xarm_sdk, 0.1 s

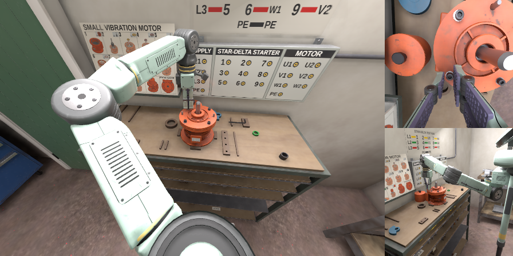R 748 110 165, -2 -1 -100, -98 -18 2, 16. Base. Head 9 43. Camera 238 13 495, 72 11 -68, 15 -99 0
arm.set_servo_cartesian([748.1, 110.4, 165.3, 178.9, -0.4, -79.4])
arm.set_gripper_position(113)
base.move(0.0, 0.0, 0.0)
head.move(8.7, 43.2)

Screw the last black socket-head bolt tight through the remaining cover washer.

arm.set_servo_cartesian([747.8, 111.3, 165.6, 178.4, -0.1, -50.9])
